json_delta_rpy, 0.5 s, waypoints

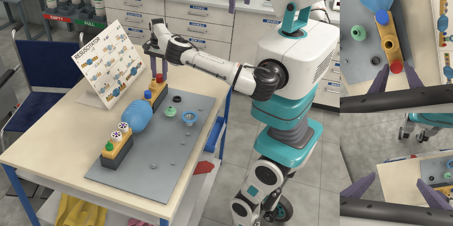R 406 -211 403, 0 0 -100, 0 100 0, 128. L 595 143 120, 0 0 -100, 98 20 0, 45. Base. Camera -293 1119 984, 50 -59 -64, -77 -64 -1

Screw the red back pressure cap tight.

{"right": {"position": {"x": 0.1, "y": 0.1, "z": 0.0}}, "left": {"position": {"x": 0.1, "y": -0.1, "z": -0.5}, "rotation": {"roll": 0.0, "pitch": -0.1, "yaw": -55.7}, "grip": 0.23}, "base": {"forward": -0.2, "left": 0.0, "turn_left": 0.0}}
